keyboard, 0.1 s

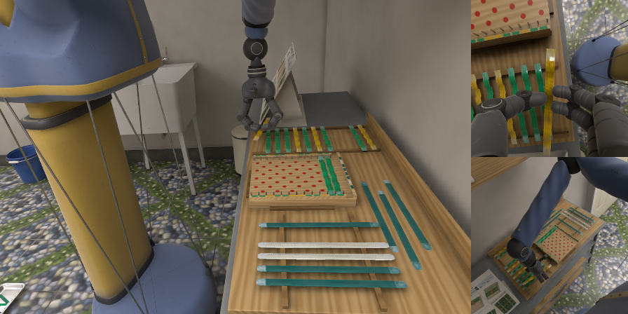R 50 422 995, 1 99 -13, -95 5 31, 7, tips 0 -16 159, 15 13 160, -15 13 161. Base. Camera 499, -4 46 89, 100 9 0

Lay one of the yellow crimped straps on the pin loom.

> d9 r2 s13 e11 x7
